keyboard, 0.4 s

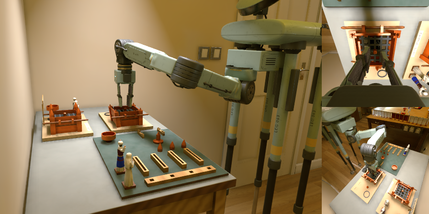R -155 270 1108, 0 100 0, -91 0 -40, 27. Base. Camera 383, 1 25 97, 100 -3 0

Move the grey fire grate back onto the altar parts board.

> d1 f10
